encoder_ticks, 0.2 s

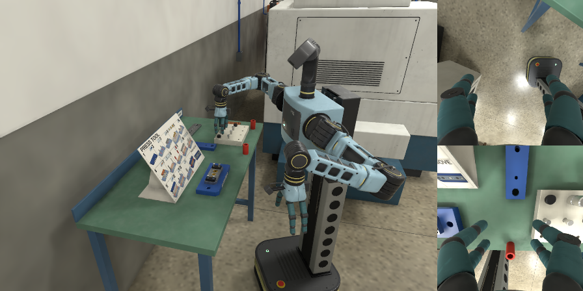R joints 98 91 -97 123 -89 90 -34, 367 -371 1008, 0 2 -100, -41 -91 -2, 71, tips 19 -43 131, 19 43 131, -19 44 131, -19 -43 131. L joints 119 109 -98 119 -89 112 -80, 299 481 1081, 0 0 -100, 0 -100 0, 112, tips 19 66 131, 19 -66 131, -19 -66 131, -19 66 131. Torso joints 734. Base. Camera 635 1180 1738, -14 -87 -47, -98 17 -3
3167,3088,944,3450,1036,3077,1665,71,19,-43,131,19,43,131,-19,44,131,-19,-43,131,3406,3293,933,3402,1039,3322,1143,112,19,66,131,19,-66,131,-19,-66,131,-19,66,131,734,0,0,2048

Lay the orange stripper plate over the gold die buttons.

3202,3195,943,3404,1030,3125,1514,71,19,-44,131,19,44,131,-19,44,131,-19,-44,131,3408,3289,938,3399,1042,3328,1145,112,19,66,131,19,-66,131,-19,-66,131,-19,66,131,731,0,0,2048
